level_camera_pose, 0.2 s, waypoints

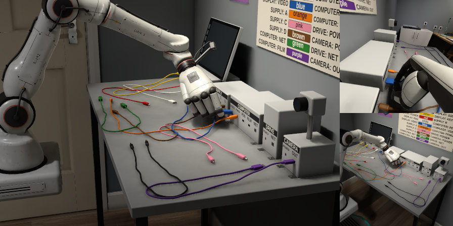R 165 506 1501, 47 88 0, 6 -3 -100, 0, tips 24 55 152, 27 72 155, 9 64 89, -15 61 79, -31 60 72. Base. Camera 1327, 0 31 95, 100 1 0
R541626625547588500506497400000t500500500i500500500m500500500r500500500l500500500 B500500500

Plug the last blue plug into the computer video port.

R544627625546589500506497400000t504518491i504482489l501499500
